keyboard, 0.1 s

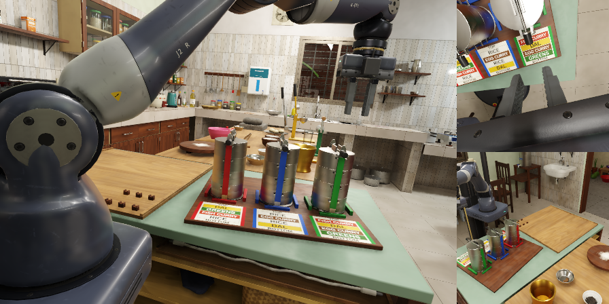R 306 13 638, 0 100 1, 99 0 -13, 28. Base. Camera 316, 2 22 98, 100 -9 0

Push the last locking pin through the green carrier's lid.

> a1 r2 s12
